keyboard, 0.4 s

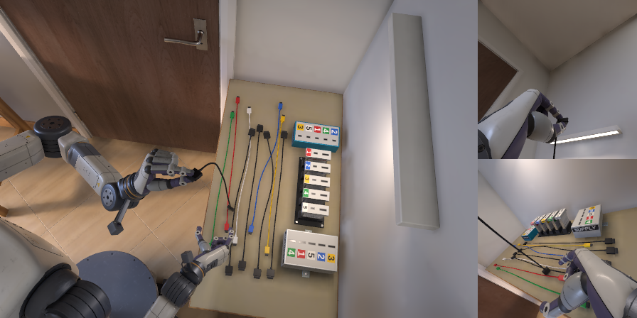R -30 1119 248, -9 50 86, 99 12 3, 55, tips 18 0 124, 15 98 124, 6 43 74, -10 40 66, -21 39 59. L -78 726 281, 99 -16 -6, 14 94 -30, 0, tips 17 -38 124, 17 -56 126, 7 -45 63, -10 -43 56, -22 -41 51. Base. Camera 2000, 4 91 40, 100 -4 0

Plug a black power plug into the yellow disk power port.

R> z16 thumb -2 -3 -1 index 0 4 -2
